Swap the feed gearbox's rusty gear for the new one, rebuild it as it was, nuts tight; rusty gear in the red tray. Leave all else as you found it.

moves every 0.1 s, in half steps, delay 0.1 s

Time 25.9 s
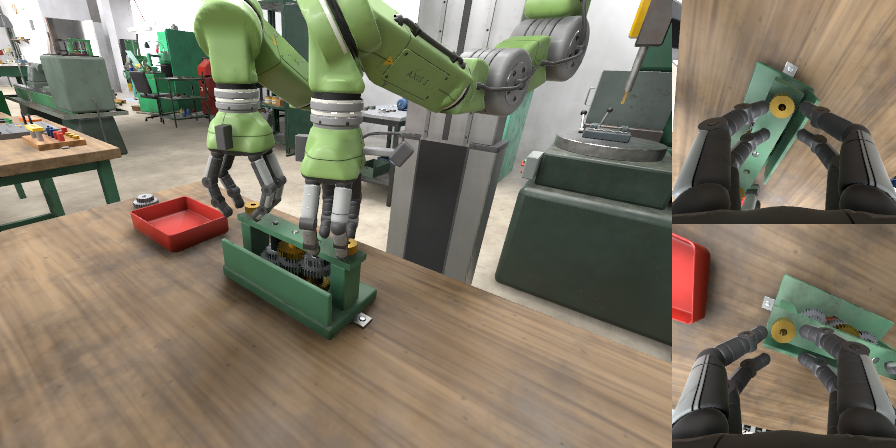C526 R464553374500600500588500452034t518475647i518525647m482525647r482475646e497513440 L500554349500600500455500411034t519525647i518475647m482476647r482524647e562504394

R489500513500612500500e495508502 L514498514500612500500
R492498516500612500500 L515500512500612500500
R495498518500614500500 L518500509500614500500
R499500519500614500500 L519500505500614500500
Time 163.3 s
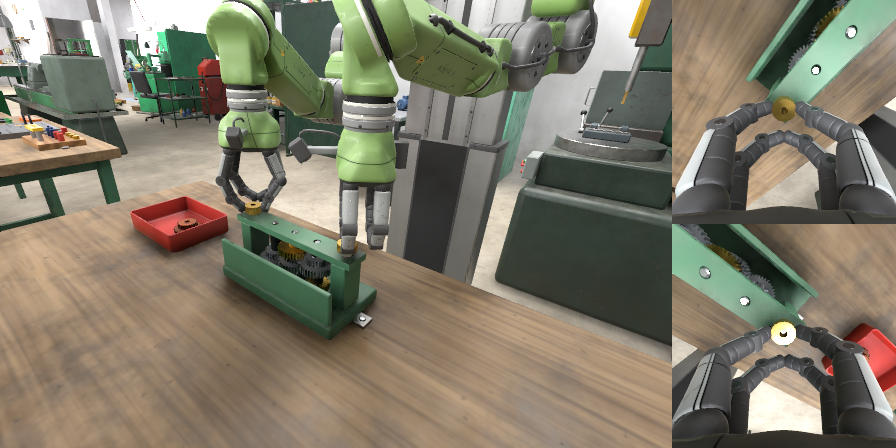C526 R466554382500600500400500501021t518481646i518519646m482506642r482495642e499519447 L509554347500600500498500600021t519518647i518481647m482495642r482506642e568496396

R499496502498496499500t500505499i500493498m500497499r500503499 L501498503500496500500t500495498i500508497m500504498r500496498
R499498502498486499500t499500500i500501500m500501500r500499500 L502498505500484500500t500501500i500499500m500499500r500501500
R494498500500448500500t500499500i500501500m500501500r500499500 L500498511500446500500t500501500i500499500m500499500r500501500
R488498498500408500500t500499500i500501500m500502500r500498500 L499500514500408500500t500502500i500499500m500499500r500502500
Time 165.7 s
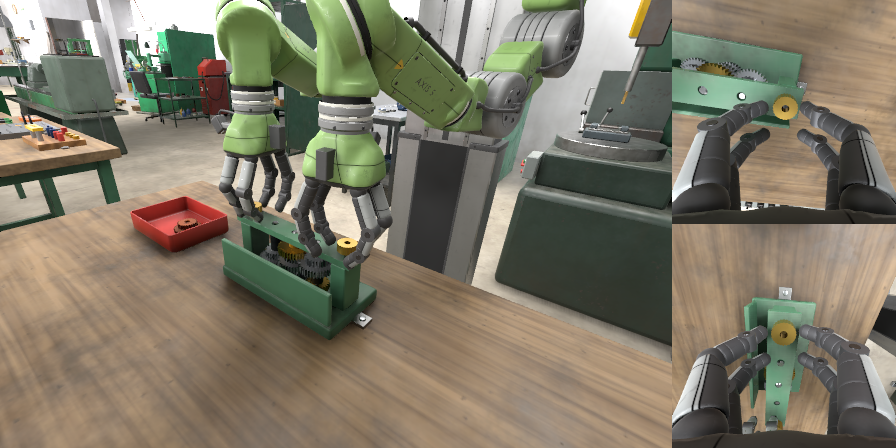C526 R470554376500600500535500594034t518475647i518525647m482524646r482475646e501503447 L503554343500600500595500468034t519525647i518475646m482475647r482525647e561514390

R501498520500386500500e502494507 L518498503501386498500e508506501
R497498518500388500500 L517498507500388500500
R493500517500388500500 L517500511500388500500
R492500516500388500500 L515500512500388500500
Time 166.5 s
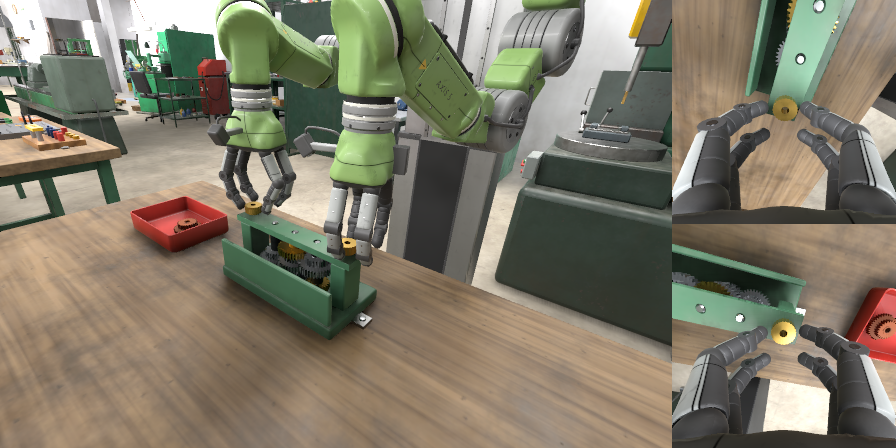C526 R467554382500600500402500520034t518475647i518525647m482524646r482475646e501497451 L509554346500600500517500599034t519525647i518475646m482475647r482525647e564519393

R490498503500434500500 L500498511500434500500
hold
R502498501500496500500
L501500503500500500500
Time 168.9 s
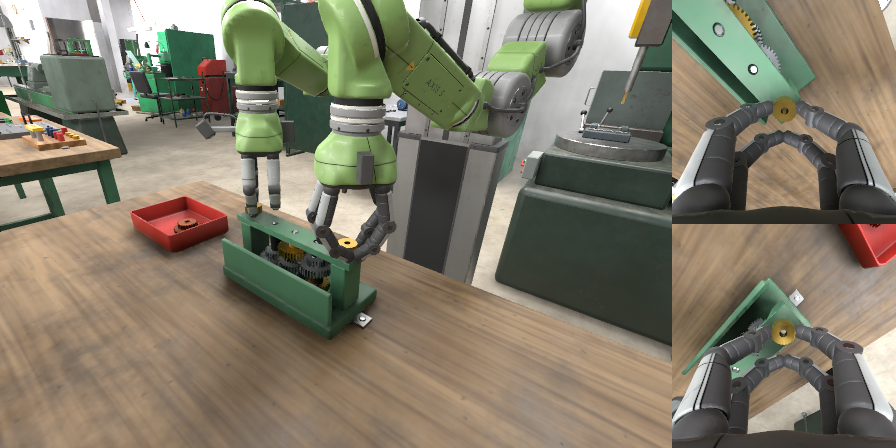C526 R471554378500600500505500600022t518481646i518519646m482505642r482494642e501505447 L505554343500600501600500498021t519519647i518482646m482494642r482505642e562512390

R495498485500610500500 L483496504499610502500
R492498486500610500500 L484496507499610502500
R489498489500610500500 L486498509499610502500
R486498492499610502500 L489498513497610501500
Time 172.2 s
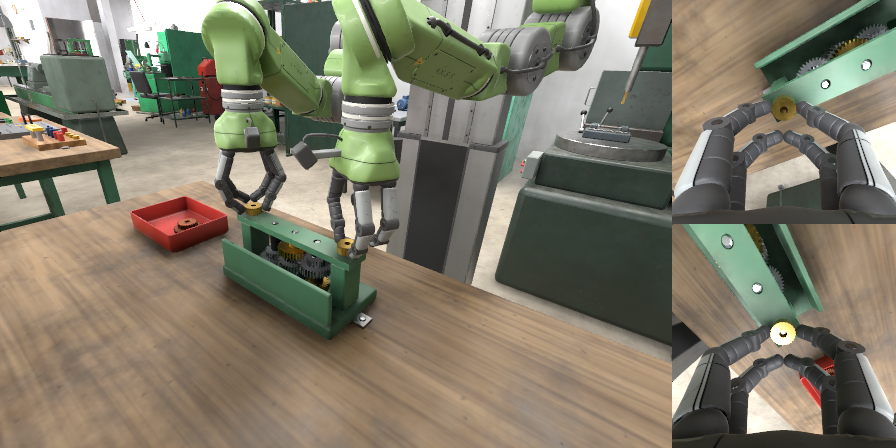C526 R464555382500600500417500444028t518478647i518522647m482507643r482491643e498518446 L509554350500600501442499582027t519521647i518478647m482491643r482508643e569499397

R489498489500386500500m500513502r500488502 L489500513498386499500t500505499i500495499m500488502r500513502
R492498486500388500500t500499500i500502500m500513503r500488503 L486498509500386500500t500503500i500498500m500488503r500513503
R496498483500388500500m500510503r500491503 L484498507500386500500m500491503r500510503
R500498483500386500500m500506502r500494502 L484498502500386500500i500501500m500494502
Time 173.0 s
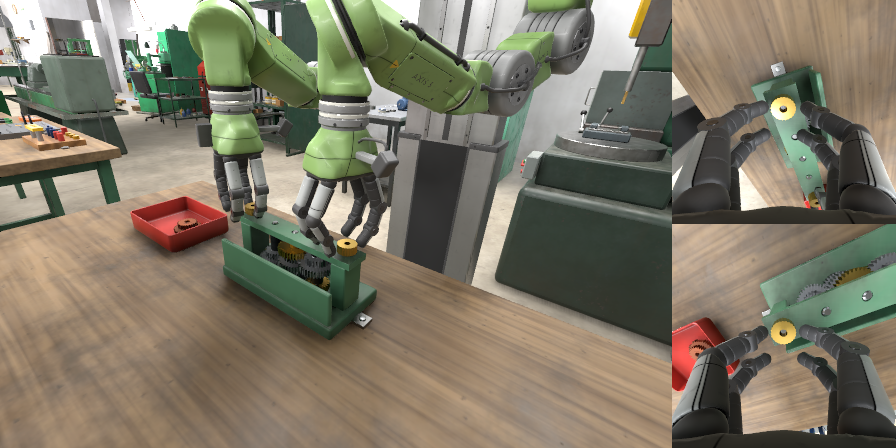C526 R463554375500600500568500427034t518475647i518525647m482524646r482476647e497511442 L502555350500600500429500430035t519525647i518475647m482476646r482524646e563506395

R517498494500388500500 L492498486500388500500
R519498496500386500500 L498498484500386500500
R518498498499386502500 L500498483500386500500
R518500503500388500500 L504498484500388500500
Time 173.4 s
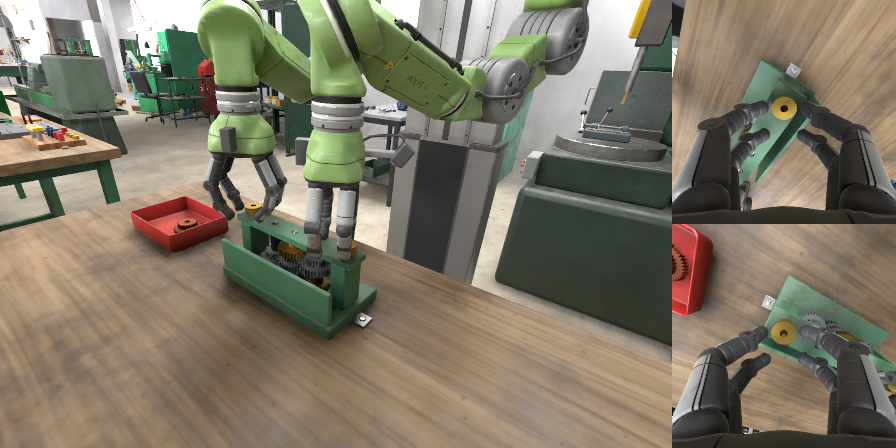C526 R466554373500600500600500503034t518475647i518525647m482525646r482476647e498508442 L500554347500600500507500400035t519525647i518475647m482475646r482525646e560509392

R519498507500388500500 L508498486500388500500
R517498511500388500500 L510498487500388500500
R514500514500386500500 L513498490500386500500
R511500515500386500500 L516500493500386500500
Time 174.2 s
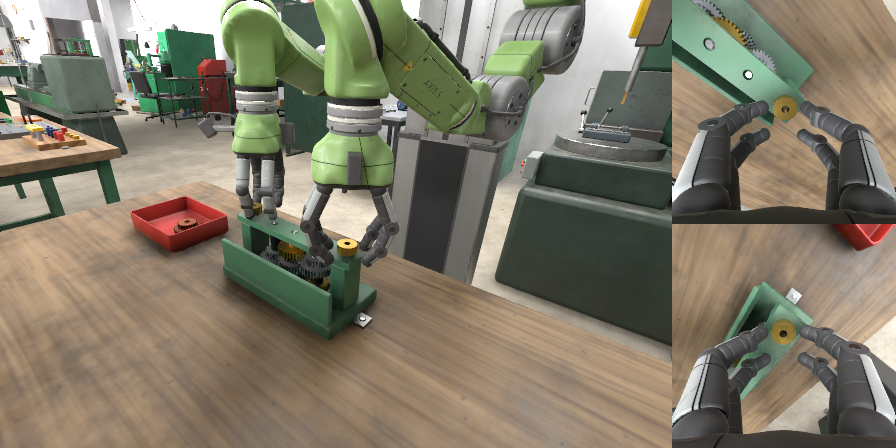C526 R471554379500600500481500598034t518475647i518525647m482525646r482476647e502503449 L506554343500600500598500522035t519525647i518475647m482475646r482525646e562515390

R493500517500388500500 L517500511500388500500
R490500515500388500500 L515500512500386500500
R487498512500386500500 L512498513500386500500
R486498509500386500500 L509498516501388498500
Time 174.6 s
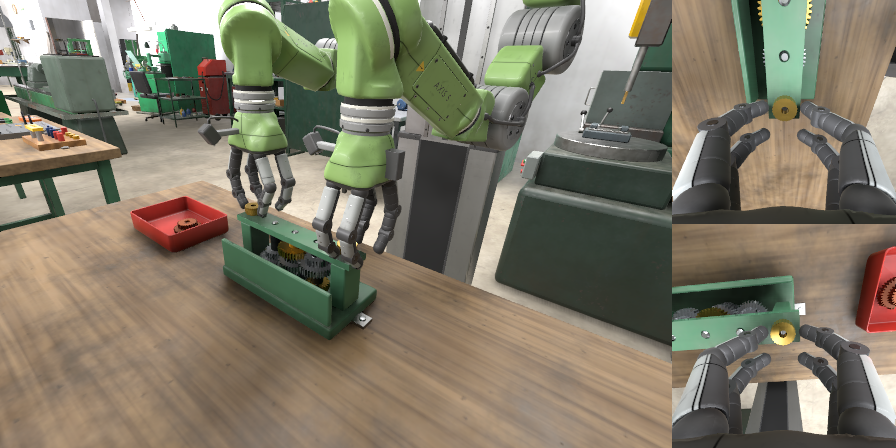C526 R468555382500600500414500550034t518475647i518525647m482525646r482476647e502499451 L509554345499600500547500588035t519525647i518475647m482475646r482525646e564519392

R484498507500386500500 L504498519501388498500
R486498503500396500500 L502500518500396500500
R491498501499436502500 L502500511500434500500
R497498501499478502500
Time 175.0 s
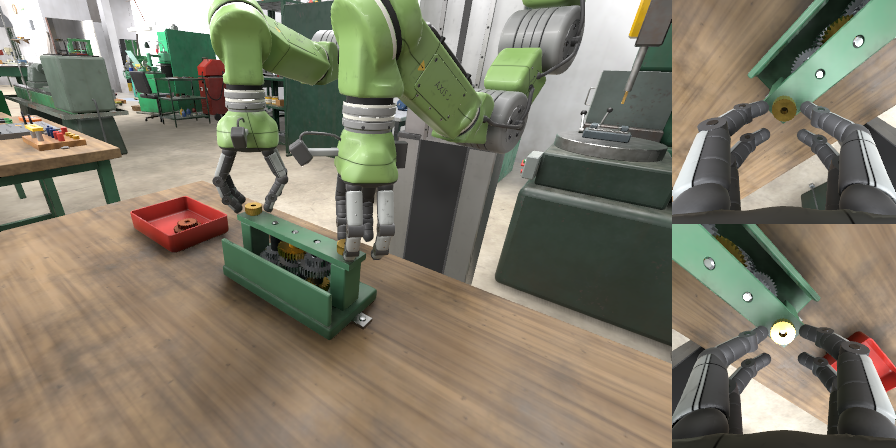C526 R465555382500600500402500482034t518475647i518525647m482525646r482476647e501496451 L509554348500600500478500598035t519525647i518475647m482475646r482525646e565520394

R502498501500496500500 L501498503
hold
Rt500504500i500497500m500498500r500503500 Lt500496499i500503500m500502500r500497500
R503500503500502500500t500506500i500494500m500492500r500505500 L502498501500502500500t500494499i500508500m500508500r500492500
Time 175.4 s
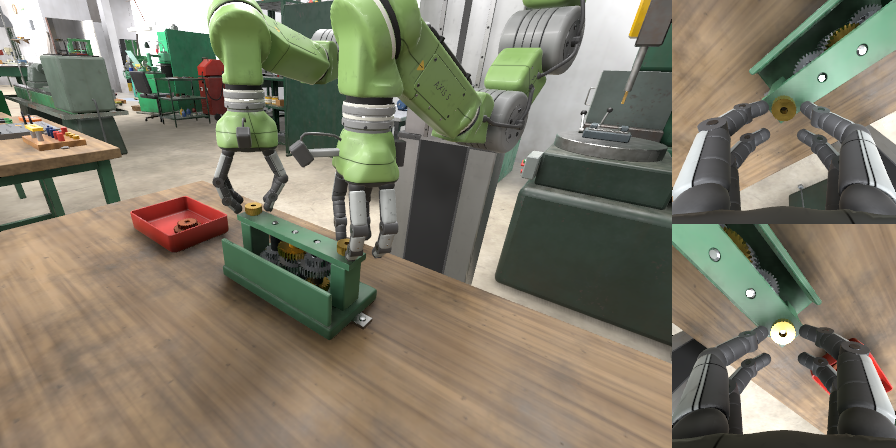C526 R465554382500600500402500480032t518476647i518524647m482524646r482476647e501496451 L509554348500600500477500597033t519525647i518475647m482476646r482524646e565520394

R504498501500506500500t500506500m500490500r500505500 L502498501500504500500t500494500i500510500m500510500r500494500
R502498501500506500500t500503500i500494500m500496500r500505500 L502498501500506500500t500495500i500505500m500505500r500495500
R502498501500506500500t500500499i500499499m500496500r500505500 L502500501500506500500t500499500i500502499
R501498503500506500500t500503499i500497499m500499500r500501500 L502500501500506500500t500493498i500512496m500508497r500491497
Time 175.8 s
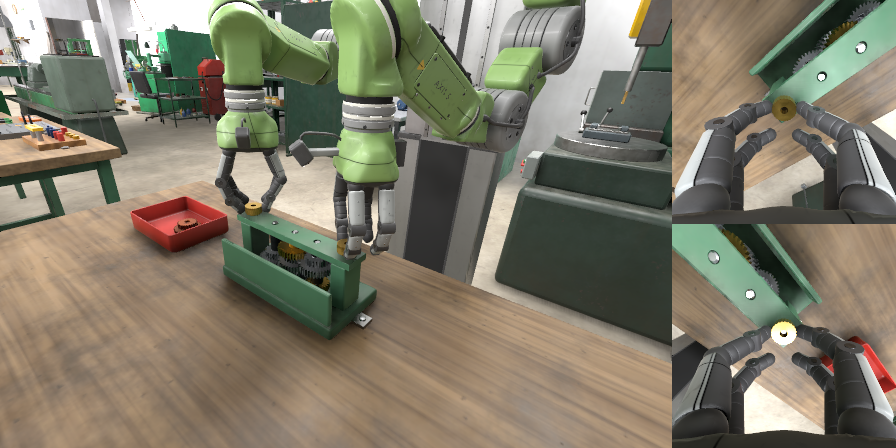C526 R466554382500600500401500484025t518479647i518521647m482517646r482482647e501496451 L509554348500600500481500598025t519520647i518479647m482483646r482517647e565519393

R501500503500508500500t500510497i500488496m500490497r500509497 L502500501500508500500t500487494i500522491m500518492r500482492
R504498501500520500500t500517494i500478492m500481492r500518492 L503500499500520500500t500482492i500528487m500523489r500477489
R508498501500538500500t500521491i500472487m500477488r500523488 L501498496500538500500m500516492r500484492
R513498501499570502500i500473488m500484492r500516492 L501498492499570502500t499481493i500528488m500513494r500486494
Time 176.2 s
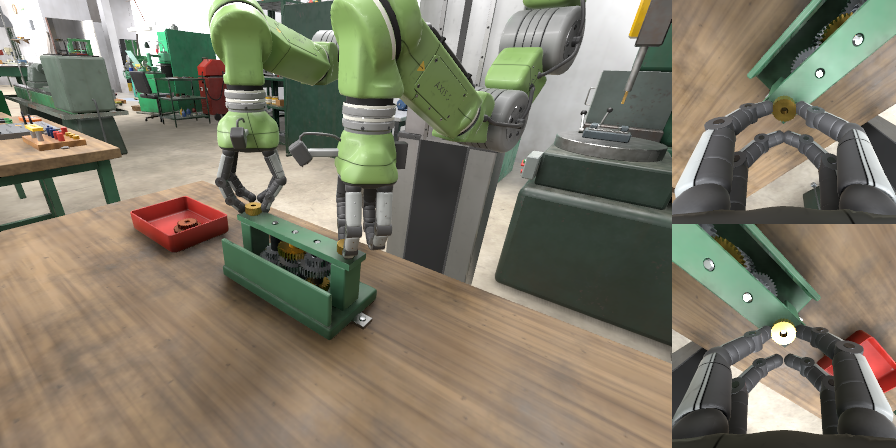C526 R466555382500600500400500501022t518481647i518519647m482505642r482493642e501497451 L509555347500600500497500600022t519519646i518481646m482495642r482506642e565519393

R516498498499596502500t501521491i500472487 L499498487499596502500
R515498495500608500500i500472488 L495498485500608500500
R514498492500610500500 L492498486498610499500
R511498489500610500500 L489498489499610502500
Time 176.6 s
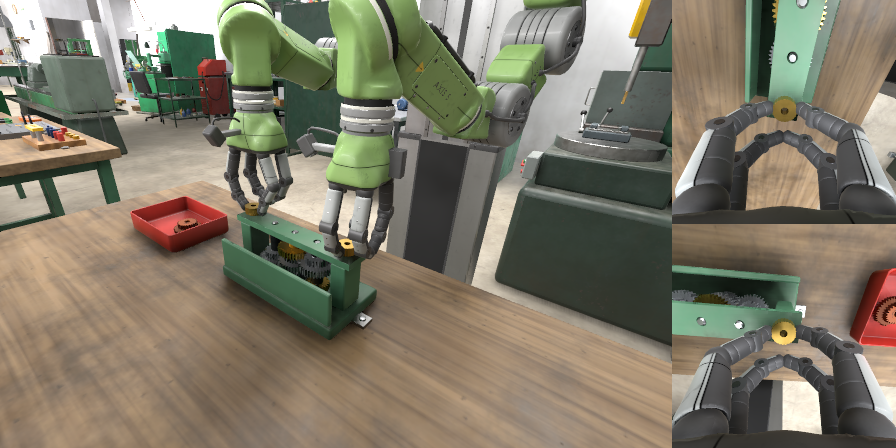C526 R470555381500600500429500571021t519481647i518519647m482504642r482493642e502501451 L508555344500600500568500573022t518519647i518482646m482494642r482505642e563516392

R510498487500610500500 L488498491499610502500
R506498485499610502500 L485498494500610500500
R502498484499612502500 L484498496498610499500
R498498484500610500500 L485498501497610501500
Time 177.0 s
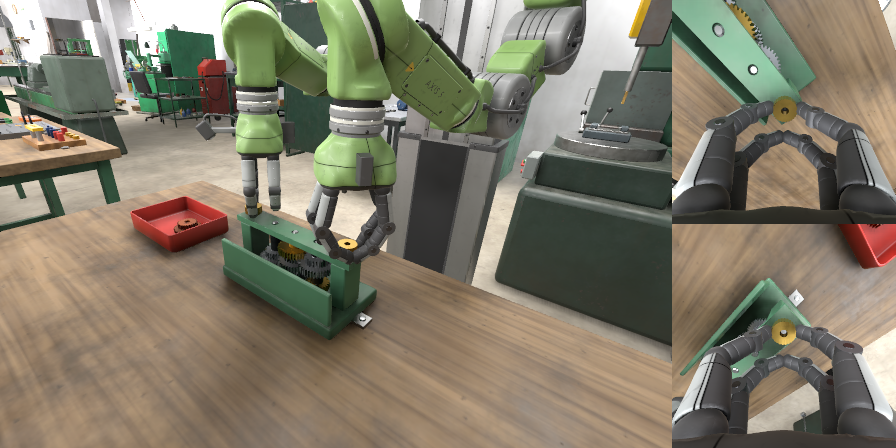C526 R471555378500600500505500600021t519481647i518519647m482504642r482493642e501504447 L505555343501600501600499498022t518519647i518482647m482494642r482505642e561512390

R495498485500610500500 L483498504499610502500
R492498488499610502500 L484498507499608502500
R489498489499610502500 L487498510499610502500
R486498492500610500500 L489498513499610502500
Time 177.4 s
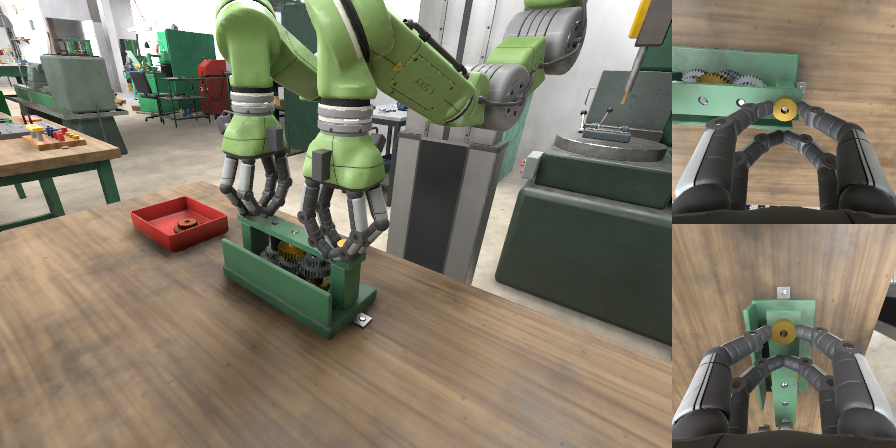C526 R469555374500600500577500564021t519481647i518519647m482504642r482493642e500507444 L502555344500600500566500425022t518519647i518482647m482494642r482505642e560510391

R485498494500610500500 L490498515500610500500
R486498499500610500500 L493498517500610500500
R484498502500610500500 L497498518499610502500
R484498507500610500500 L502498518499610502500
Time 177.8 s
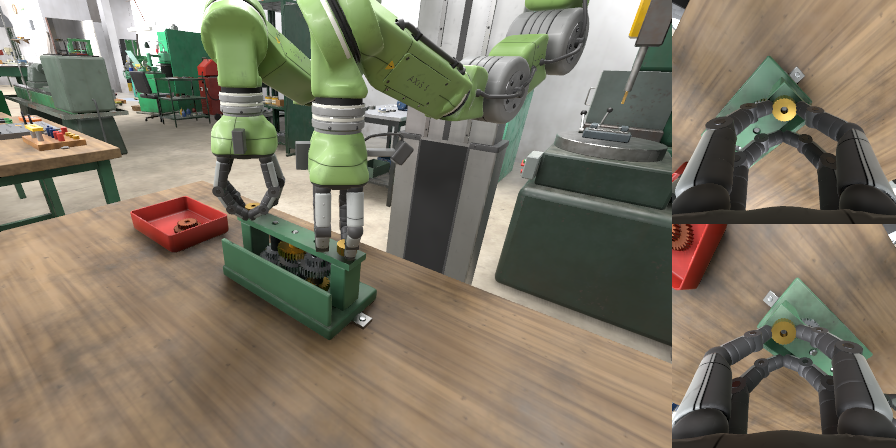C526 R466555373500600500599500486021t519481647i518519647m482504642r482493642e497510441 L501555347500600500489500401022t518519647i518481647m482494642r482505642e561507393

R486498509499612502500 L504498519499610502500
R489498513499610502500 L506498517499610502500
R490498513500610500500 L511498517500610500500
R493498517500610500500 L514498514500610500500
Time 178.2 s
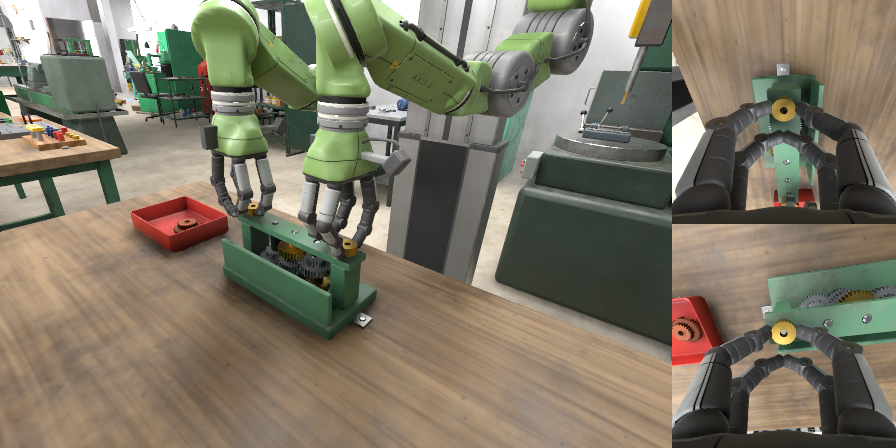C526 R462555375500600500555500416021t519481647i518519647m482504642r482493642e496513442 L503555350500600500419500442022t518518647i518481647m482494642r482505642e564505395

R495498518500608500500 L515498510500610500500
R500498517500610500500 L517498507500612500500
R504498519500610500500 L518498505500610500500
R506498517500610500500i501472487 L517498500500610500500
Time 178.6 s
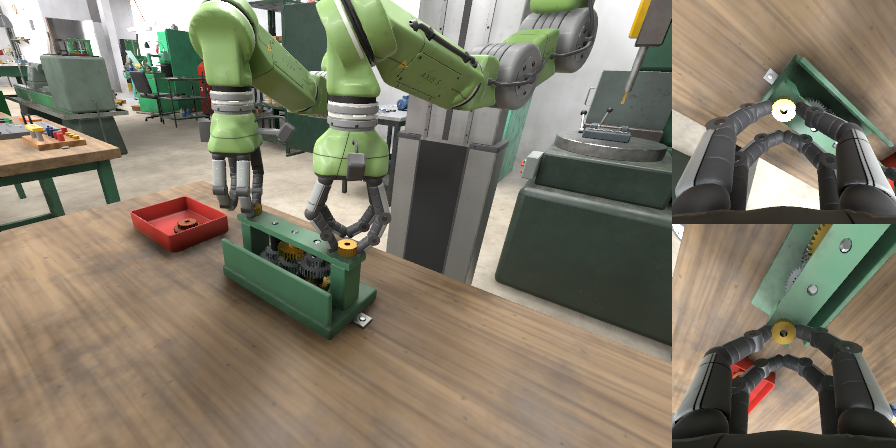C526 R462555379500600500475500403021t519481647i518519647m482504642r482493642e497517444 L506555351500600500402500522022t518519647i518481647m482494642r482505642e567502397

R509498516500610500500 L516500498502610501500
R512498513500610500500 L516498493502610501500
R515498510500610500500t499520492i501472487 L513498490500612500500
R516498508500610500500i501472487 L509500488500610500500
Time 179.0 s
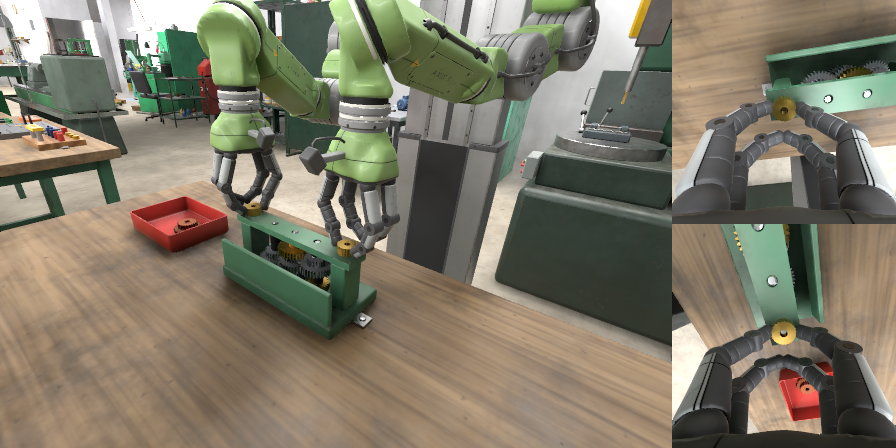C526 R464555382500600500411500454021t518481647i518519647m482504642r482493642e498520446 L509555349500600500451500587022t518519647i518481647m482494642r482505642e569498397

R516498504500602500500i501472487 L507498488500602500500
R510498502500564500500i501472487 L505498493500564500500
Ri501472487
R501498503500504500500i501472487 L502498501500504500500
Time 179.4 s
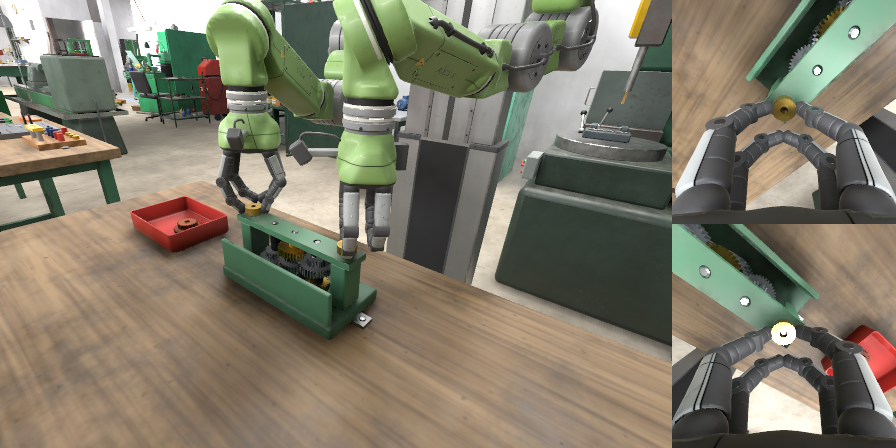C526 R466555382500600500400500501022t517481647i518519647m482504642r482493642e499520446 L509555347500600500497500600022t519519647i518481647m482494642r482505642e568496396

hold
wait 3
R501498503500498500500t501511496i500485495m500493497r500507497 L503498503499498502500t500490496i499515495m500507497r500493497
R499498502500486500500t499500500i500499500m500499500r500501500 L503498503499486502500t499500500i500501500m500501500r500499500
R493498502500448500500t500499500i500501500m500501500r500499500 L501498509500448500500t500501500i500499500m500499500r500501500
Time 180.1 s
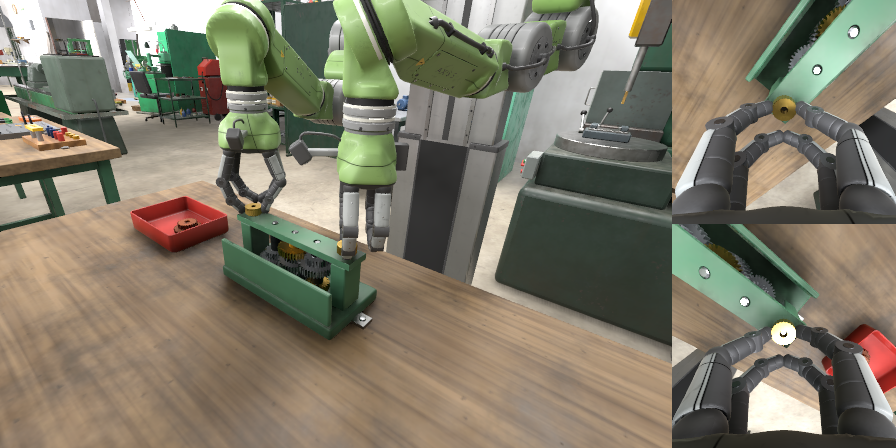C526 R466555382500600500400500498022t517481647i518519647m482505642r482493642e499520446 L509555347500600500495500600023t519519647i518481647m482494643r482506643e569497397

R487500499500410500500t500499500i500501500m500501500r500499500 L498500516501410498500t500501500i500499500m500499500r500501500
R485500494500390500500t500499500i500502500m500502500r500498500 L495500519500390500500t500501500i500498500m500498500r500502500
R487498490500388500500t500498500i500502500m500502500r500498500 L490498515500388500500t500502500i500498500m500498500r500502500
R489498489498388499500t501494500i500506500m500513502r500489502 L487498512500388500500t500506500i500494499m500488502r500512502
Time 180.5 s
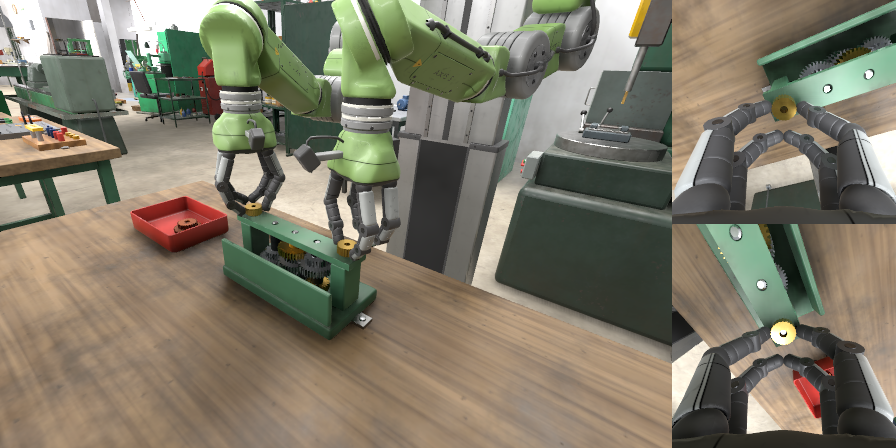C526 R463555381500600501423500436027t517478647i518522647m482507643r482491643e497517445 L508555350500600500433500575028t519521647i518478648m482492643r482508643e569500398

R492498486498388499500t501495499i500503499m500515503r500488503 L485498511500388500500t500504499i500496499m500487502r500514502
R497498486500388500500t501499499m500513502r500489502e497494492 L484500507500388500500t500501499i500498499m500488502r500513502e487508495
R499498485499394502500m500508502r500493502 L486500503500394500500m500492502r500508502
R501500492500436500500r500495501 L493498502500434500500i500501500
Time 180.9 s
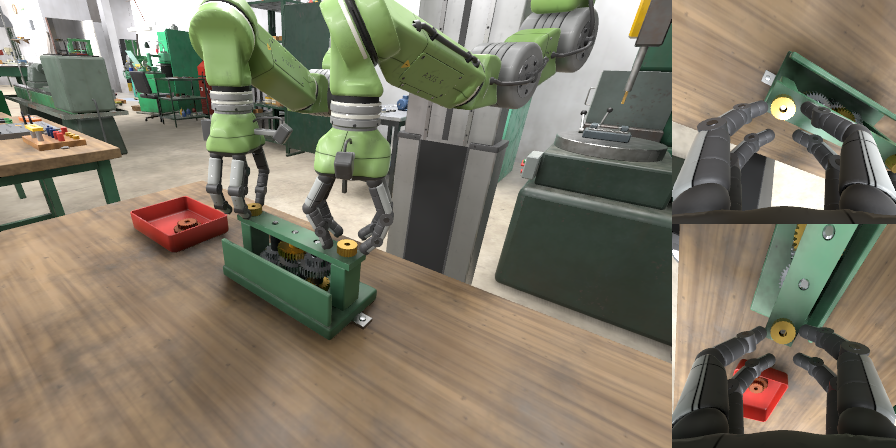C526 R462555378500600500498500400035t518474646i518525646m482521645r482479645e496515443 L505555352500600500400500500035t519525646i518474647m482479645r482521645e566503397

R503498499500478500500m500503501 L497498501500478500500
Lr500501500
Lm500499500r500501500
Rt500502500i500498500m500497500r500502500 Lt500498500i500503500m500503500r500497500
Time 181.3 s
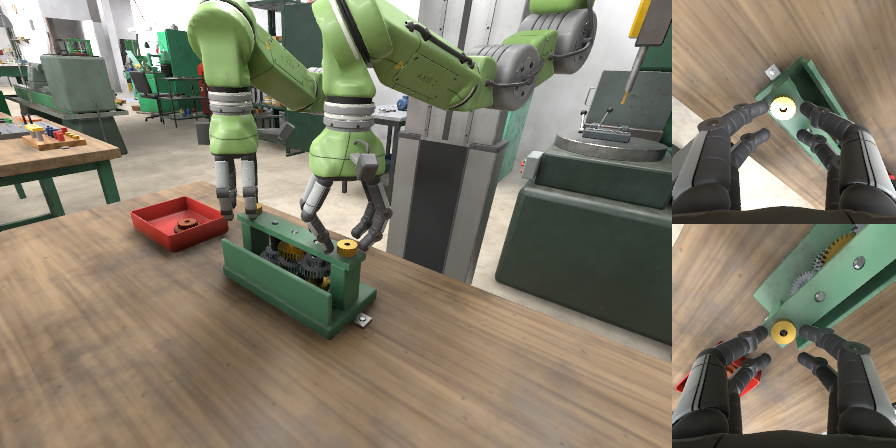C526 R462555377500600500517500401034t518475646i518525646m482525647r482475646e496514443 L504555352500600500402500480034t519525646i518475647m482476646r482524647e566503397

Rt500508500i500492500m500491500r500508500 Lt500492500i500508500m500508500r500491500
Rt500511500i500489500m500488500r500511500 Lt500489500i500512500m500512500r500488500
Rt500511500i500489500m500489500r500511500 Lt500489500i500505500m500511500r500490500
Rt500513494i500479491m500481491r500518492 Lt500491496i500517493m500513494r500487494
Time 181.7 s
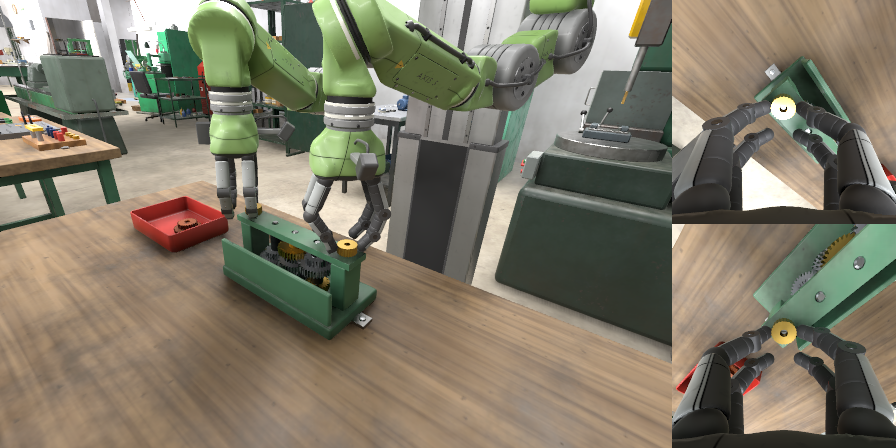C526 R462555377500600500517500401024t518481647i518520647m482516647r482483646e496514443 L504555352500600500402500481024t519519647i518479648m482484647r482515647e566503397

Rt500528483i500459474m500465476r500535477 Lt500476486i500539477m500531480r500469480
R502500501500504500500t500537474i500448459m500460465r500540465 L504500501500504500500t500464475i500552460m500541465r500459465
R500498504500526500500m500465470r500536470 L506498502500526500500t500463476i500552460m500536470r500464470
R501496509500548500500t501540475i500447459m500463470r500538470 L510496502499548502500t500461475i500554459m500538470r500462470
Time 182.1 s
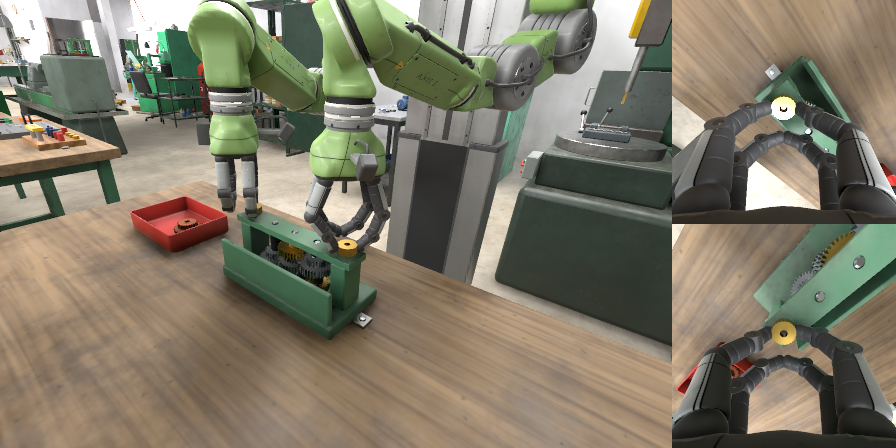C526 R462555377500600500513500401020t518482646i518518646m482504640r482495641e496515443 L504555352500600500401500484021t519517645i518481646m482495640r482505640e566503397

R502496511500560500500 L513496501499558502500
R503496510500562500500 L511496498500560500500r500462470
R505496510500560500500 L511496498500562500500
R505496510500560500500e504498506 L512496496497562501500e503496499
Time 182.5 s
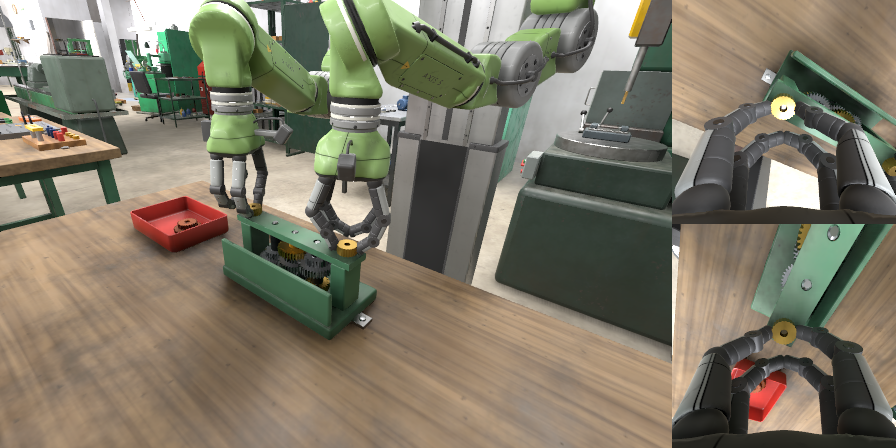C526 R462555379500600500469500405020t519482645i518519646m482504641r482495641e497517444 L506555352500600501404500528020t519517645i518481646m482496641r482504641e568501398

R505496508500560500500e501496503 L510496495497562501500e504490500
R507496509500560500500 L508496495500558500500
R506496507500552500500 L508496495500550500500
R505496504500542500500 L506496496499542502500
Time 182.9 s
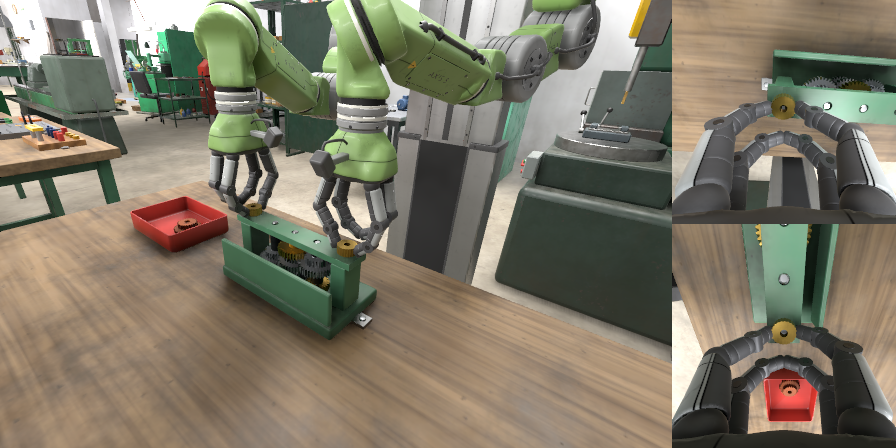C526 R463555381500600500431500427020t518482645i518519646m482504641r482495641e498517446 L508555351500600501425500566020t520517645i518481646m482495641r482504641e569499398

R505496504500534500500 L504496495499534502500
R506496502500526500500 L503496497499526502500
R504496500500514500500 L503496499500514500500
L502496501500506500500
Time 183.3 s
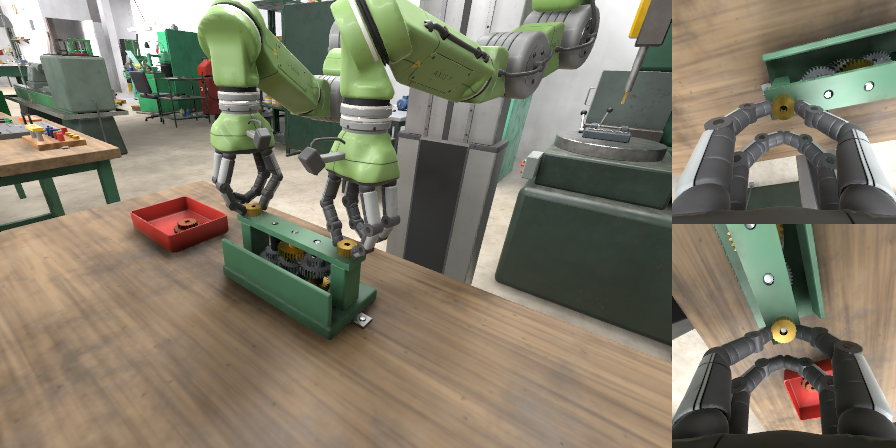C526 R463555382500600501417500444019t518482646i518518646m482504641r482495641e498518446 L509555350500600500441500581020t521517645i518481646m482495641r482504641e569499398

hold
hold
L504496500499520502500
L505496498499536502500
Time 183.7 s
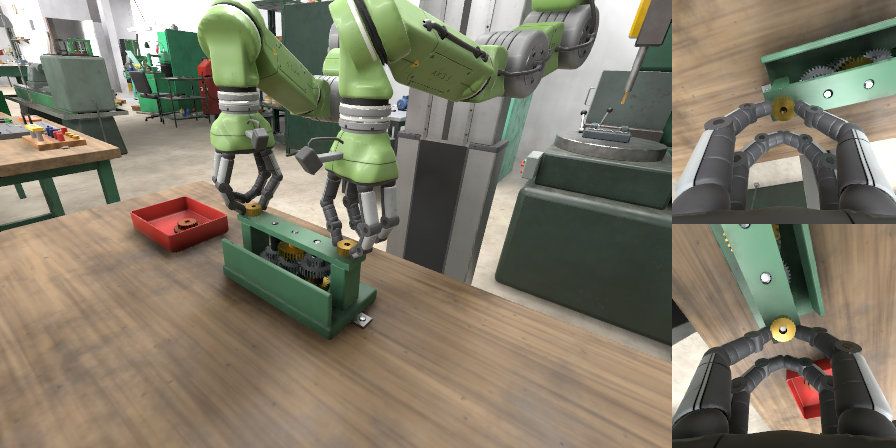C526 R463555382500600501417500445019t518482646i518517646m482504641r482495641e498518446 L508555350500600500444500583020t520517645i518481646m482495641r482504641e569498398

L505496498500528500500t498462475i501554459m500538469r500462468
Lt497462475i501553459
Li501553459
Li502553459
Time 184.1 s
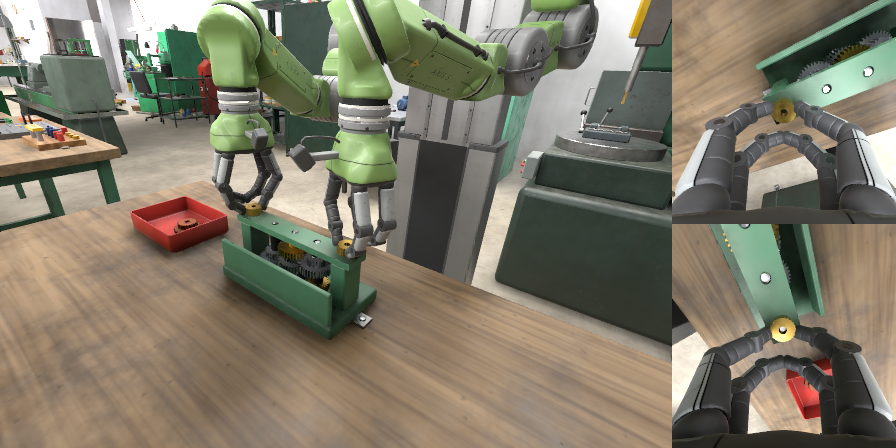C526 R463555382500600501417500445019t518482646i518517646m482504641r482495641e498518446 L508555349501600499457501590019t519517645i518482646m482495641r482504641e569498397

R504498500 L504498500i502553459
L506498500500500500500t499462475i502553459
Li502552460
L507498503i502552460
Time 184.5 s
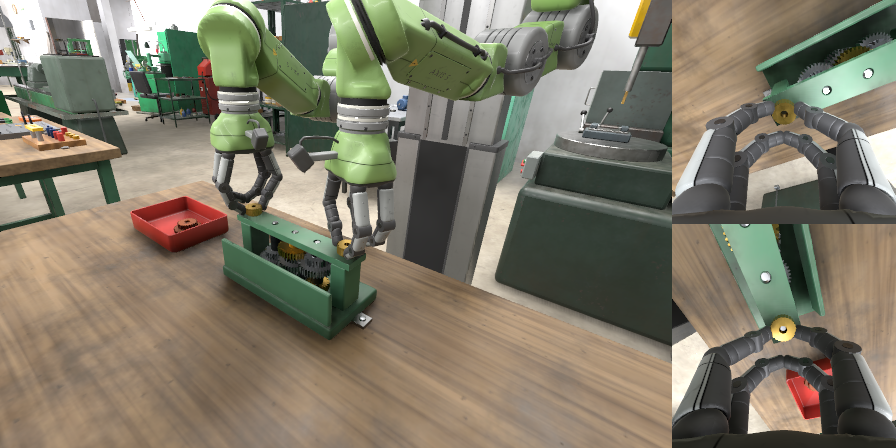C526 R463555383500600500417500445019t518482646i518517646m482504641r482495641e498518446 L508555348501600499457501590019t519517645i518482646m482495641r482504641e568498397

Rt500535480i500454468m500467475r500534475 Lt499466480i502547468m500534475r500466474
Rt500516494i500477491m500484492r500516492 Lt500485493i501523490m500516491r500484491
Rt500499500i500499500m500501500r500499500 Lt500501500i500501500m500499500r500501500
R504498500i500501500m500502500r500498500 Li500499500m500498500r500502500
Rt501499499i500501499m500502499r500498499 Lt499501500i500499500m500498500r500502500
Rt501499499i500501499m500502499r500498499 Li500499500m500498500r500502500
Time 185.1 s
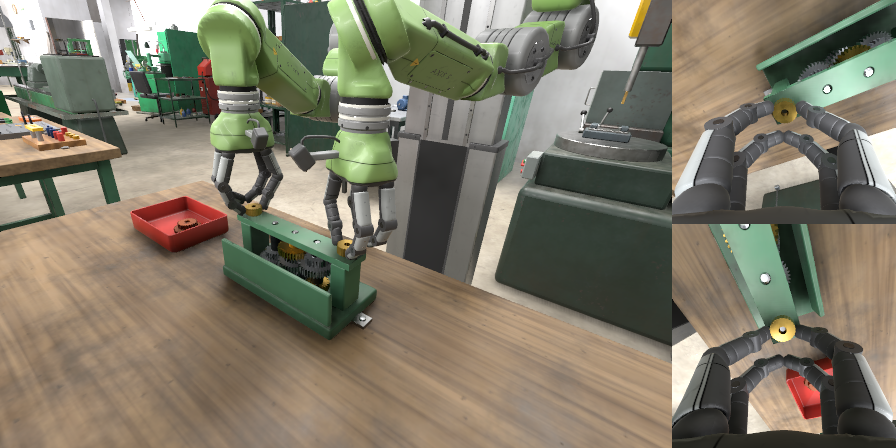C526 R463555382500600500416500445025t518479646i518520646m482507641r482492642e498518446 L508555348501600499457501590025t519521646i518480647m482493642r482507642e568498397

Rt500497500i500503500m500505501r500495501 Lt500503499i500497499m500495500r500505500
Rt500495500i500504500m500512503r500489503 Lt500504500i500496500m500488503r500512503
Rt500496501m500513504r500488504 Lt500505500m500487503r500513503
Rt500499500m500511503r500490503 Lt499502500m500489503r500511503
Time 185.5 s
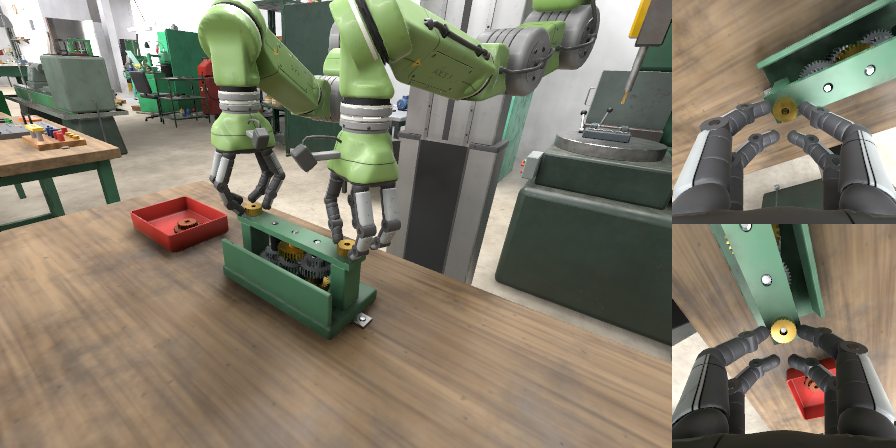C526 R464555382500600500417500445033t518475646i518524646m482517644r482483644e498518446 L509555348501600499457501590032t519525646i518477646m482483644r482517644e569498397

Rt500502500m500507502r500494502 Lt499499500m500494502r500506502
R503498499500496500500t500502500 L503498503500498500500
R504496495500492500500m500502502r500498501 L506498507501492503500t500499501
R502496494500480500500m500501501 L503498508501478503500
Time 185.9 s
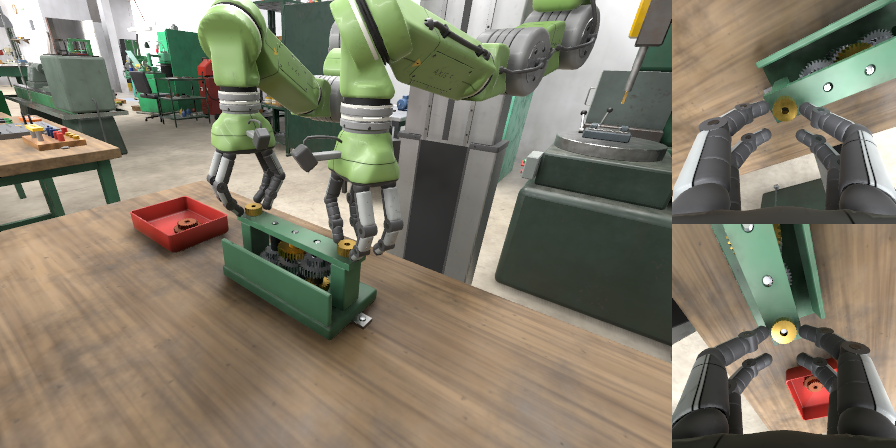C526 R464555382500600500418500442032t518476646i518524646m482524646r482477646e498518446 L509555349500600500455500589032t518524646i518476646m482477646r482523646e569498398

R500498496500466500500 L499498508500466500500r500501500
R499498497498472499500e498490499 L500500506500472500500
R500498500498488499500
hold
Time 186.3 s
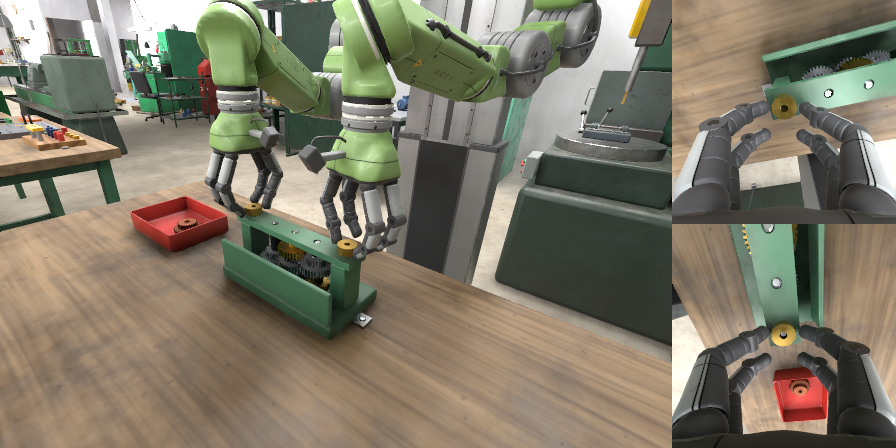C526 R463555381501600500430500429032t518476646i518524646m482524647r482476647e498516446 L509555350500600500440500580032t518524647i518476646m482477646r482524646e569498398

L501498503
Ri500499500m500498500r500502500 Lt500498500i500501500m500501500r500499500
Rt500504500i500496500m500495500r500505500 Lt500495500i500505500m500504500r500496500
Lt500495500
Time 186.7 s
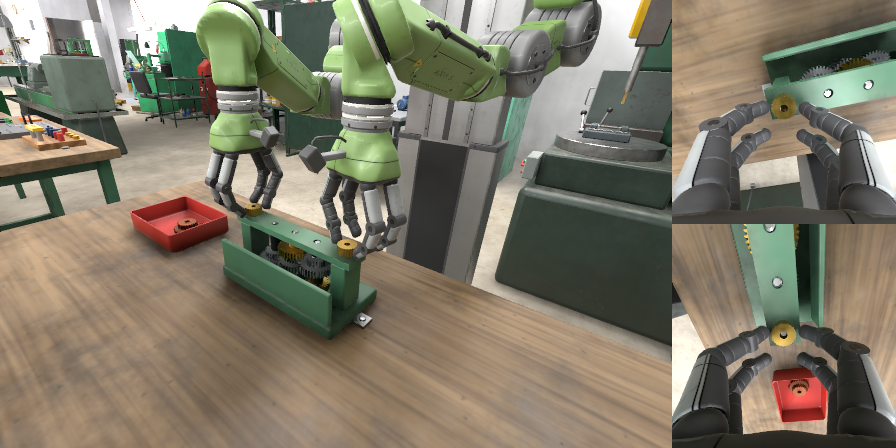C526 R463555381500600500430500429030t518477646i518523646m482522647r482478647e498516446 L509555350500600500440500580029t518522647i518477646m482478646r482523646e569498398

Rt500504500i500496500m500495500r500505500 Lt500495500i500505500m500504500r500496500
Rt500499500i500496500m500495500r500505500 Lt500499500i500499500m500504501r500496501
Ri500501500m500495500r500505500 Li500499500m500504501r500496501
Ri500501500m500495500r500505500 Lm500505500r500495500
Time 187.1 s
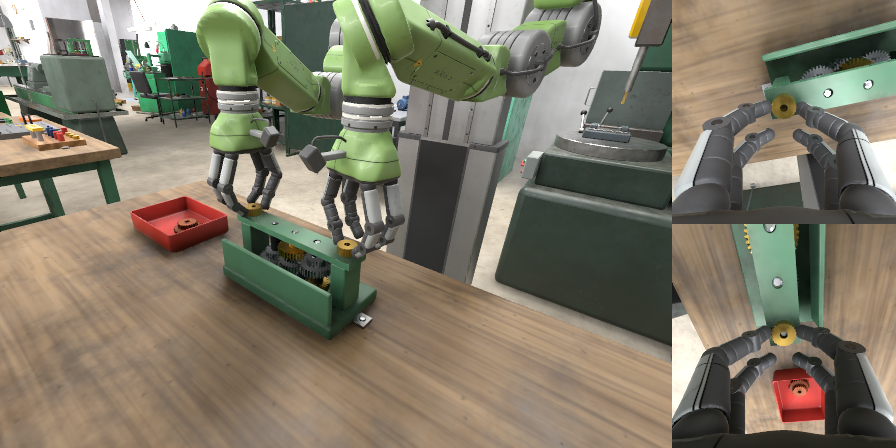C526 R463555381500600500430500429026t518478646i518521647m482516647r482484647e498516446 L509555350500600500440500580026t518520647i518478647m482483647r482518647e569498398

Rm500495500r500505500 Lm500506500r500494500
Rt500503499i500494498m500495498r500505498 Lm500506500r500494500
Rt500520492i500470487m500473485r500527485 Lt500494498i500507498m500506498r500494498
Rt500503500i500501500m500498500r500501500 Lt500478490i500530486m500527484r500473484
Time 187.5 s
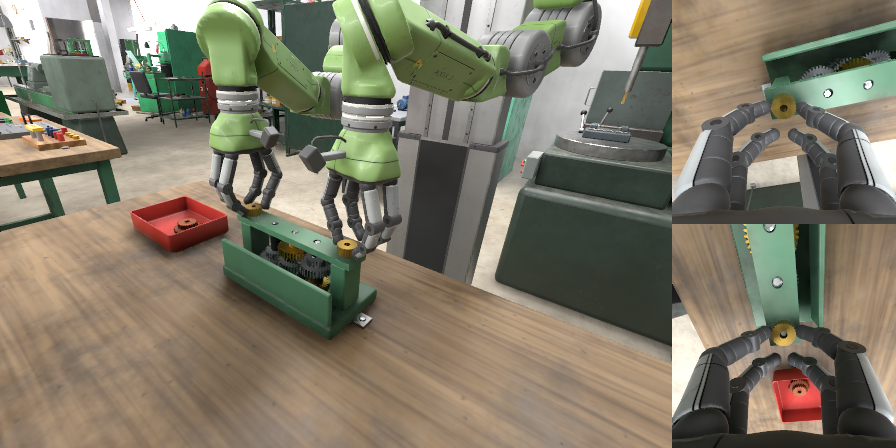C526 R463555381500600500430500429022t518481645i518519646m482506643r482494643e498517446 L509555350500600500440500580025t518520647i518478647m482489647r482511647e569498398

Rt500510497i500483494m500488495r500512495 Lt500466481i500546472m500540470r500460470
Rt500526488i500463480m500469480r500531480 Lt500464477i500548466m500538468r500462468
Rt500538475i500448460m500456459r500544459 Lt500463477i500549466m500538469r500462469
Rt500537476m500457460r500543460 Li500549465m500538468r500461468
R501498503499512502500t500538476i500448460m500456460r500544460 L503496499500512500500t501461475i500552461m500541464r500459464
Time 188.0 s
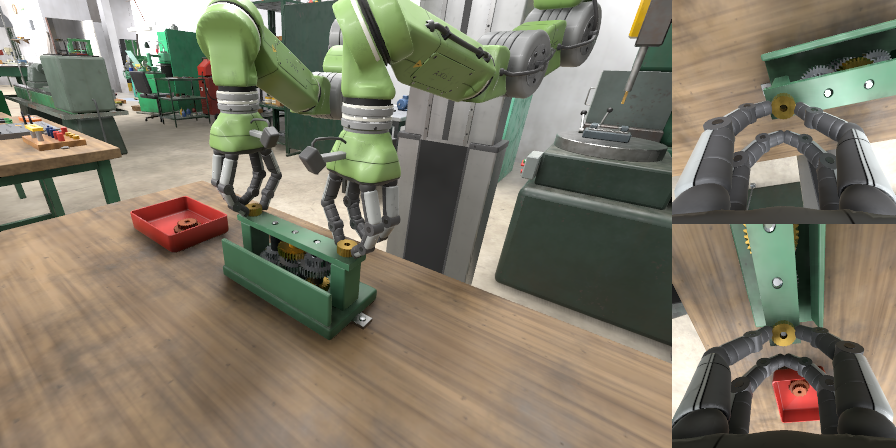C526 R463555381501600500430500429020t518482645i518518645m482505643r482496643e498517446 L509555350500600500440500580020t518517646i518481646m482496642r482505642e569498398

R502496505499526502500 L503496497500526500500
R504496506500532500500 L504498495500532500500
R503498503500534500500 L502498494497534501500t499461475
R502498505500532500500 L504496495497532501500
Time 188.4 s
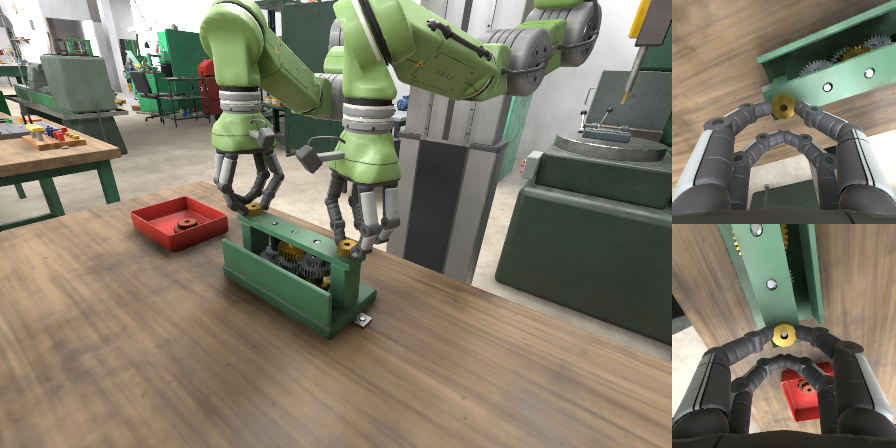C526 R464555381500600500418500443020t518483645i518518645m482505643r482496643e498518446 L509555349500600501455499590020t520517646i518481646m482496642r482505642e570497398

R502498507500528500500 L504496495500526500500
R499498508500518500500 L501498496500516500500
hold
hold
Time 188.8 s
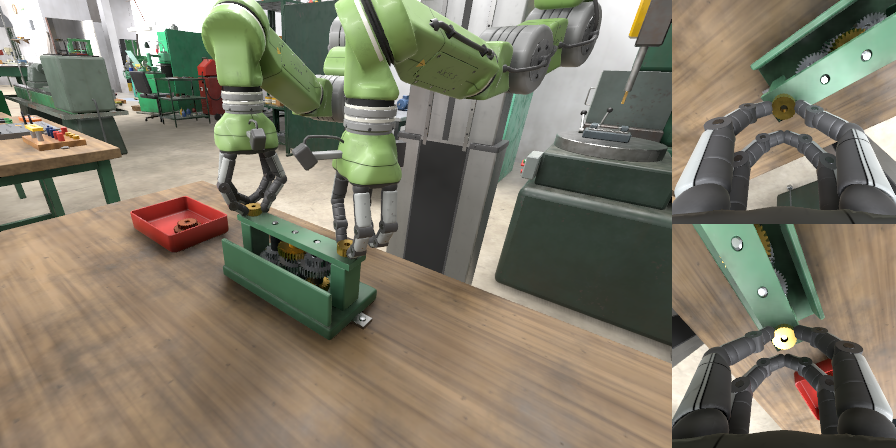C526 R465555380500600500410500456017t519484645i518517645m482505643r482496643e498518446 L509555348500600501470499595020t520517646i518481645m482496642r482505642e569497397

hold
R496496509t500523489i500465481m500470480r500530480 L506496502t499474487i501536481m500528481r500472481
Rt500504499i500493498m500494498r500506498 L506494502t500495499i500507499m500506498r500494498
R496494509t500499500i500501500m500501500r500499500 L504494501t500501500i500499500m500499500r500501500
R498494510t500499500i500501500 L504494501t500501500
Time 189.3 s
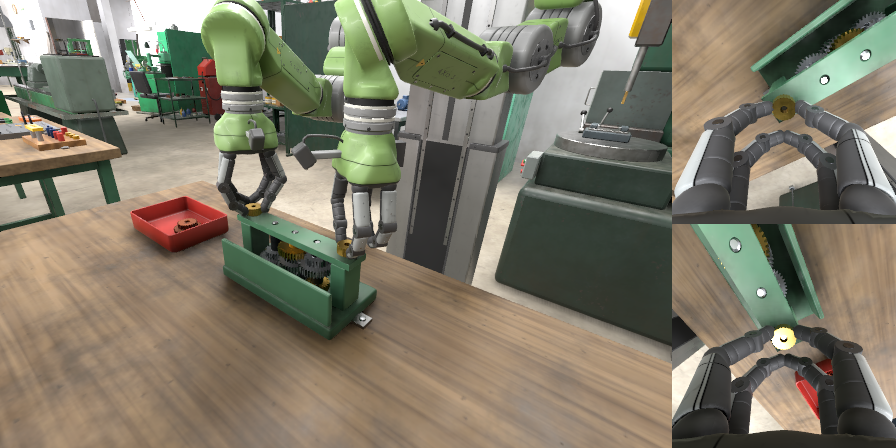C526 R465555381500600500410500457020t519482645i518518646m482506644r482495644e498518446 L509555348500600500470500595023t521519647i518480646m482495643r482506643e569497398

R497494507t500499499i500501499m500501499r500499499 L503494503t499501499i500499499m500499499r500501499
R499488504t500499499i500500499m500501499r500499499 L503490503t500501499i500498499m500499499r500501499
R499466502500496500500t499493500i500506500m500511501r500489501 L501468503500496500500t499507500i500493500m500489502r500511502
R502444507500486500500t499485501i500513500m500521502r500478502 L506444500500486500500t499513500i500487500m500479503r500521503
